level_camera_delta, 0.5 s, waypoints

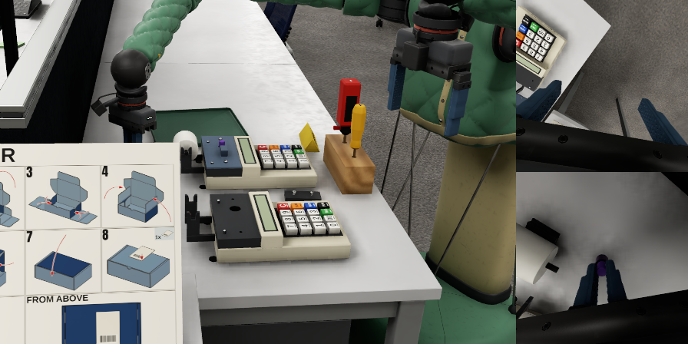R -259 673 1486, 0 100 0, -80 0 61, 13. L 268 357 986, 0 100 0, 55 0 -84, 110. Base. Camera 711, 2 43 90, 100 -5 0

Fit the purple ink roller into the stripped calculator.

R511432488500495500487 L500500500 B500500500
